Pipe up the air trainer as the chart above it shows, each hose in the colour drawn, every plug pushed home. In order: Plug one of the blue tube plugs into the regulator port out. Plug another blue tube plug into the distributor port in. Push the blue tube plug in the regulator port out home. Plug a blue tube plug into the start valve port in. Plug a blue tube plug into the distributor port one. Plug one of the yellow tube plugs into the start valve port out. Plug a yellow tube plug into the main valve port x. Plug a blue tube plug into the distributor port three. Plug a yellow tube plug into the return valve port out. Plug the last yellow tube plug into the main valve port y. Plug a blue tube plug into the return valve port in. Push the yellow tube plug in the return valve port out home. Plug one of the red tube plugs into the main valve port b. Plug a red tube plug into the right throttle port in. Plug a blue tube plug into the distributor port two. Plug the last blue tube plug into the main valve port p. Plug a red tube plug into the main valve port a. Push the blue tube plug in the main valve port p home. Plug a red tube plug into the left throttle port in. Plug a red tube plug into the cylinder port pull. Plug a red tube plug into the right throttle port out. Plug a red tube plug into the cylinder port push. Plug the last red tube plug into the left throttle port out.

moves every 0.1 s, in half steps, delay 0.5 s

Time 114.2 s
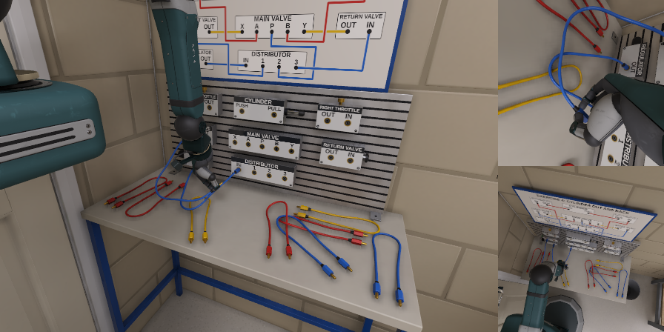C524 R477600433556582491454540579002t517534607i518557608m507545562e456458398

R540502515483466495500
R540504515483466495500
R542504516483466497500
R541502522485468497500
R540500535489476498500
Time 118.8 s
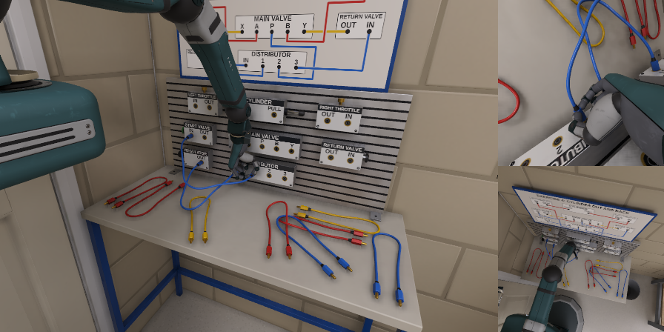C524 R505599458567574508426565517002t520534607i519557608m507545562e464476399

hold
hold
R504492509
R503494505
R502496500
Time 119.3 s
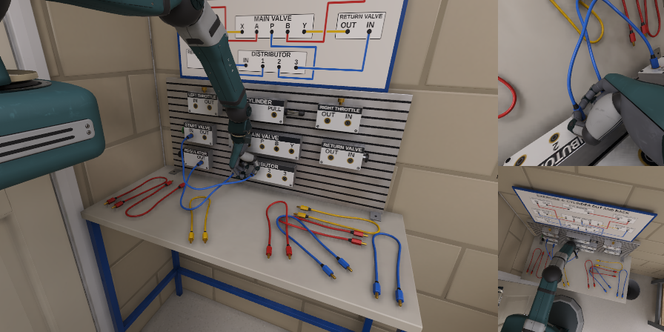C524 R505599460567574509426565517001t521534607i519557608m507545562e464478399

R501498496
hold
hold
R500500500
hold
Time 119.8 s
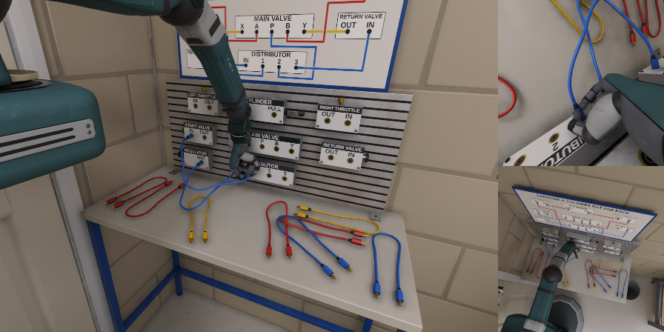C524 R505599460567573510426565517001t521535607i518557608m507545562e464477399

hold
hold
R500498498t500523485
Rt500519488i504483489m500499502
Rt498508495i501494495m500498507
Rt497498498i499504499m500500508
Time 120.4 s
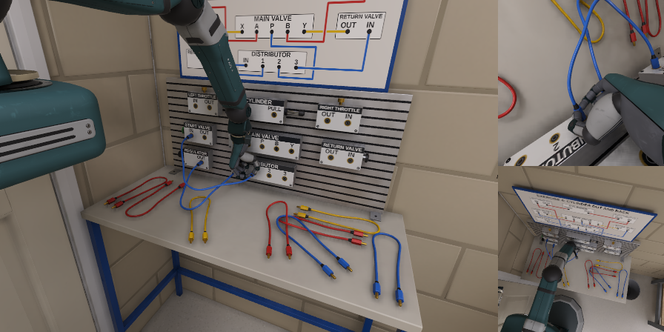C524 R505599460567573509426565518001t521535607i518557608m507545562e464477399

Rt497495499i499506499m499501508
R500498498i499507500m499500506
Rt498496500m500499504
Rt499499500i499504500m500500502
Rm500500501
R490492500500498500500t501501500i500503501
R479482496t501499500i500504501
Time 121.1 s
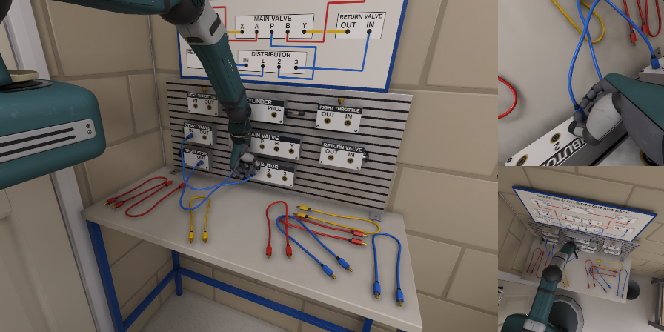C524 R505599460567573510426565518006t518532606i518561607m506544571e464477399

R468476482500496500500i499504501
R460476465t500497500i499505500
R456478452
R455480448498498500500i499505500
R472488463i500502500
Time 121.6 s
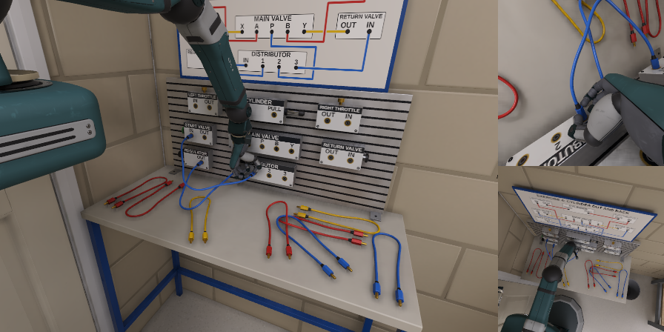C524 R505598459567573510426565517009t517530606i518565608m506544574e463474399

R491496484i500498500
R500500498500500500500
Ri500497500
hold
R500500498
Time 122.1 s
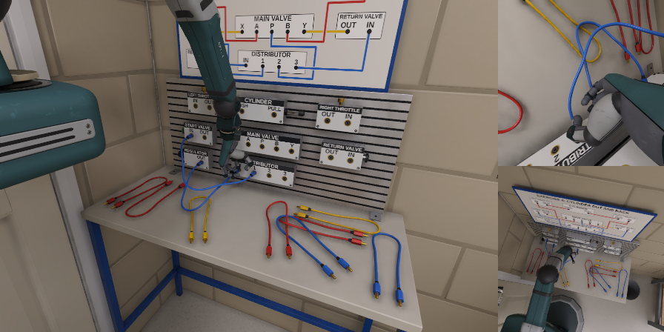C524 R495593450567573512426565516014t518527606i517570608m506544574e460461398

R487494478502512502500
R472484453507526503500
R465478436511534504500
R464476432511536504500
R464478432511538506500
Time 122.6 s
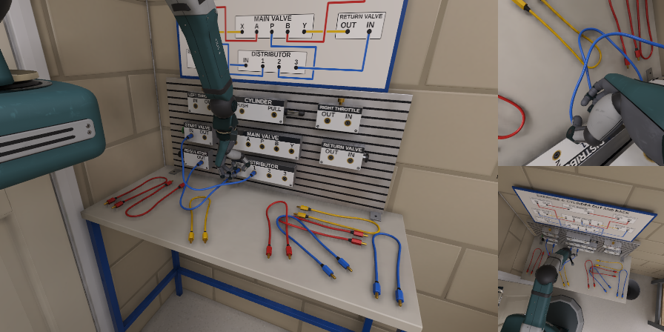C524 R495593449567573512426565516013t518527606i517567608m506544574e460461398

R464478434511538506500
R464478434509536506500
R464478434510536508500
R467480437512536508500
R472484440512536508500
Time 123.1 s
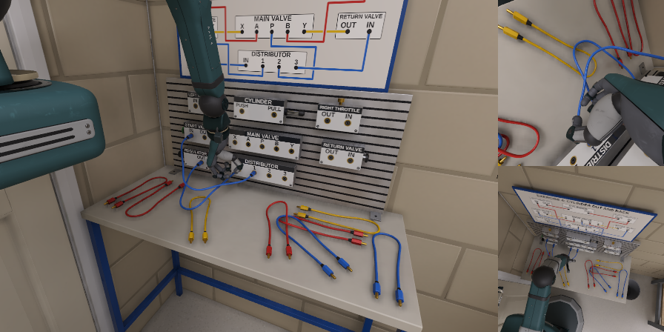C524 R488589437567574502430562536013t518527606i517567608m506544574e459451395

R478490453512534508500
R485496466512534508500
R493502475512536508500
R496504480512536510500
R497506484510534510500
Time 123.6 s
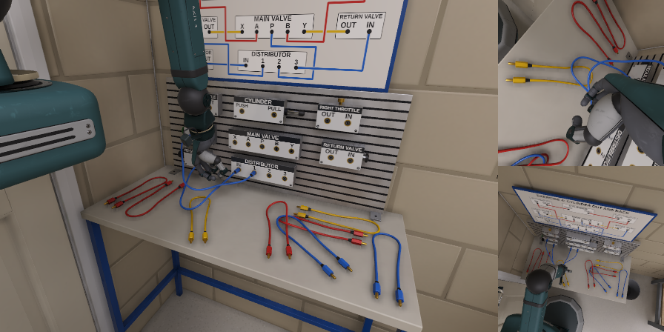C524 R478583417560579488445551566013t518527606i517567608m506544574e456439389

R497508486512534510500
R498510488512534510500
R500510488512534510500
R500508488512534510500
R500508490514534509500
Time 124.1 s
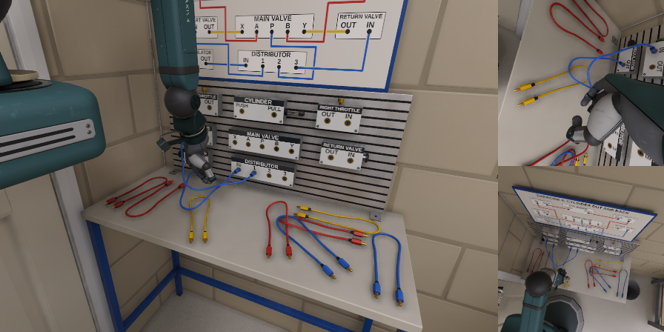C524 R475583410549585480464541584013t518527606i517567608m506544574e457438387

R500510490514534509500
R502510489514534509500
R502510489514534509500
R502510489515534511500
R500512488515534511500
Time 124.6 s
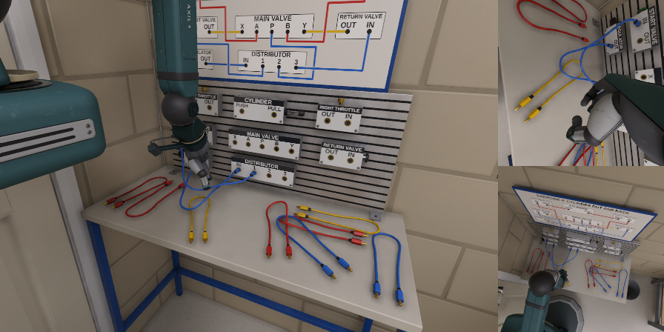C524 R473585406535591476489529595013t518527606i517567608m506544574e460440388

R500512488515532511500
R502510489515532511500
R502510487515532511500
R502510487516532511500
R500512488516532511500
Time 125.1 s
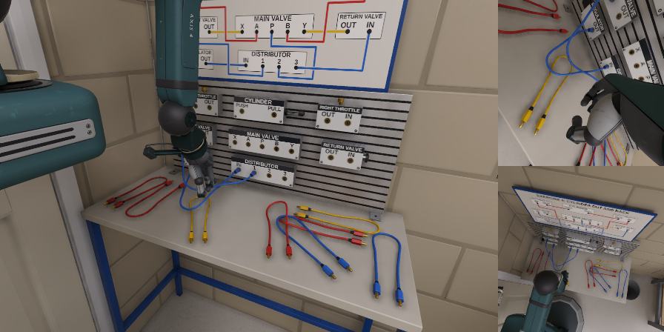C524 R473588404519596480517517597013t518527606i517567608m506544574e463444388

R502512487516532511500
R502512487517532513500
R502514487517532513500
R499516486517532513500
R499526486517530513500
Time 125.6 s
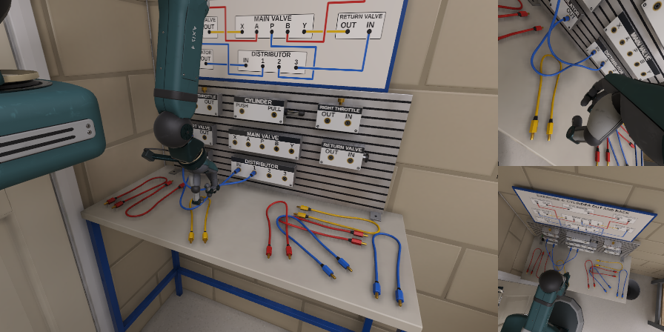C524 R472591401503600492547506588013t518527606i517567608m506544574e468450389

R500538488516528511500
R500554492512518508500
R501564496
R502548498
hold
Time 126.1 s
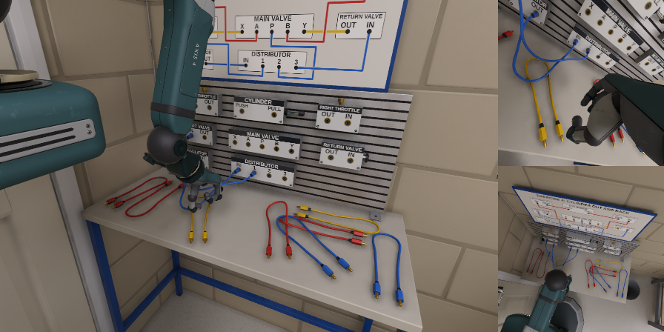C524 R472594399492599506568501573013t518527606i517567608m506544574e472456389

R500502500500500500500
R500500500
hold
R500516500498500500500
R500534500
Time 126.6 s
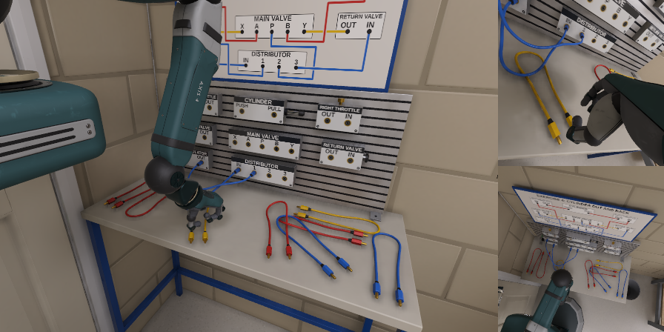C524 R472607397488598515578500563013t518527606i517567608m506544574e475473392

R500542500498500500500
R500536502498500500500
R500526500
R500518500
R502512500
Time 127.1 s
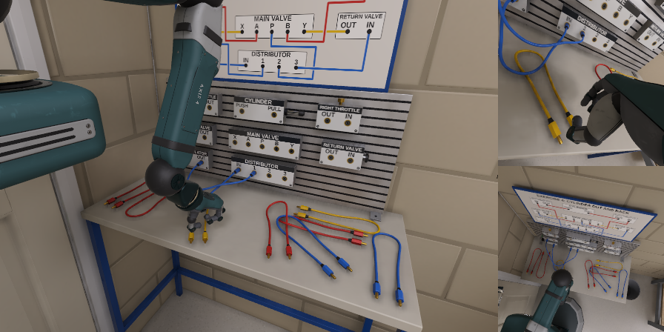C524 R472610397487598515578501563013t518527606i517567608m506544574e475476392

hold
hold
Rt500503500i500496500
Rt500504500i501495500
Ri501495500
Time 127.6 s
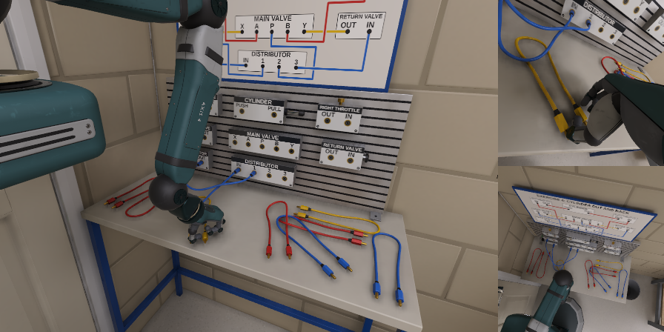C524 R472617397487598514577501563013t517527606i517567608m506544574e476482392

Rt500503500i501495500
Rt500501500i500499500
Rt501504498i501494497m500500499
Rt501512494i502488493m500500497
Rt502519489i504482488
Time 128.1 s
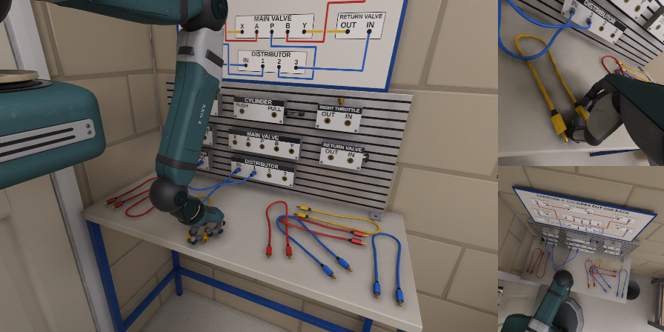C524 R472618397487598514577501563010t517529606i518564608m506544574e476483392

Rt502516491i503485491m500500497
Rt502518491i503484492m500500497
Rm500500497
Ri504483491m500500497
R498502500t503517489m500500497
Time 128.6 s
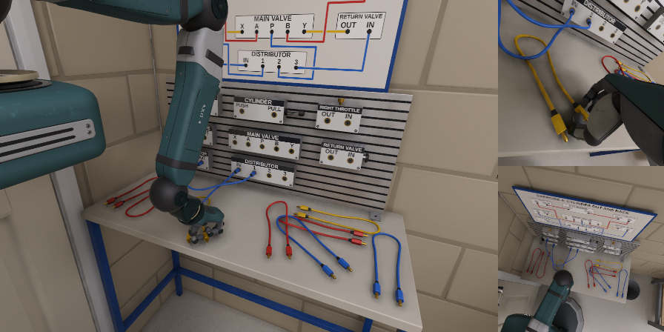C524 R472618397487598514578501563002t518533605i519558606m506543572e476483392

hold
R507500507i504483489m500500497
R517498515500502500500
R524500520t503518489m500500497
R524502518500502500500t503516491i503486491
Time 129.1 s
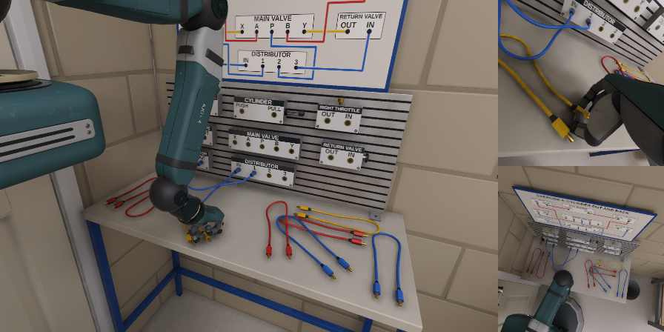C524 R472617397487598514578501563001t517535606i518558607m506544568e476482392

R516502511t501507497i501493497m500501500
R507502507t500499500i500501500m500500502
Rt500497501i500503500
Rt500495501i499505500
Rt500494500i499507500m500500503
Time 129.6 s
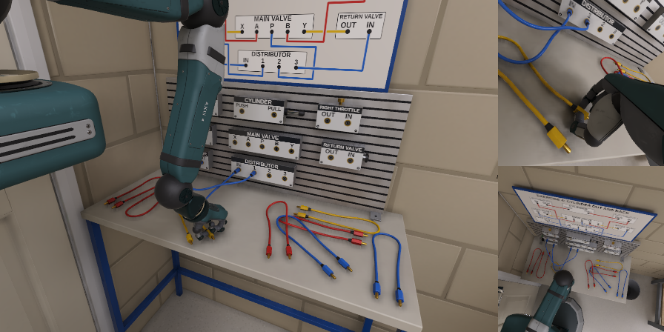C524 R475617400487598514578501562001t517535606i518557607m506544564e476481391

Rt500494500m500500506
Rt500498500i499503501m500500506
Rt501501500i500501501m500500505
R500500500m500500503
R501502504t500501500m500500502
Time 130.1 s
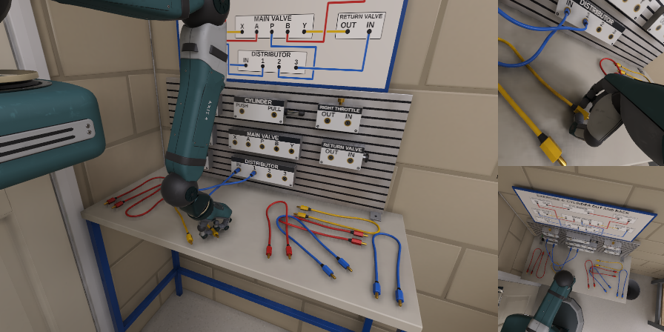C524 R477617402487598514578501562006t517531607i518561607m506544566e477481391

hold
Rm500500501
Rt500503500i500496500
Rt500505500i500495500
R498500500
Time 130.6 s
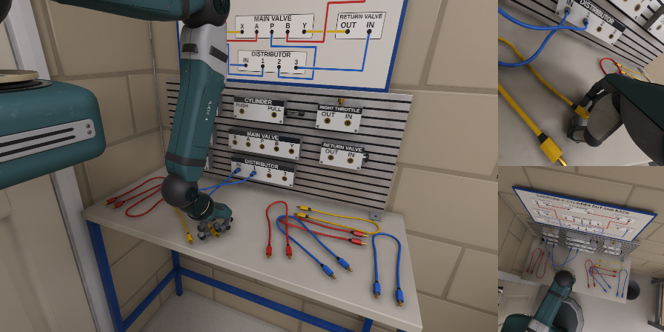C524 R477618402487598514578501562011t518528606i518566608m506543573e477481391

Ri500495500
Rt500502500i500495500
Rt500499499i500498499
Rt501508495i502492495m500500498
Rt502516491i503485490m500500497
Rt503519489i504483489m500500497
